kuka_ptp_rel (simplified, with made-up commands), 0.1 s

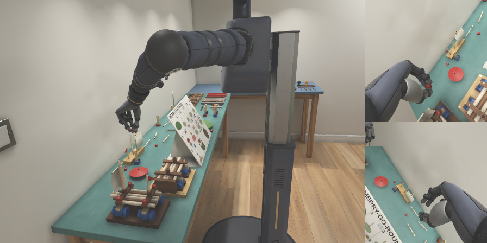R joints 79 57 -69 132 66 -78 48, 451 -150 415, 0 0 -100, 90 43 0, 20, tips 16 30 124, 24 64 126, 7 64 125, -10 40 66, -22 39 59. L joints 102 70 -123 127 50 -42 50, 460 236 283, 0 0 -100, -91 42 0, 8, tips 14 -35 124, 24 -57 126, 6 -60 125, -10 -43 56, -22 -41 51. Torso joints 829. Base. Camera 31 1064 620, 25 -91 -33, -97 -24 -7

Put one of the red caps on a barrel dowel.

R: PTP_REL {A1 0.02, A2 -0.02, A3 0.00, A4 -0.06, A5 0.03, A6 0.00, A7 -0.04}
R: GRIP(19.7)
L: PTP_REL {A1 -0.15, A2 0.67, A3 -0.18, A4 2.11, A5 3.18, A6 1.81, A7 -7.43}
L: GRIP(0.0)
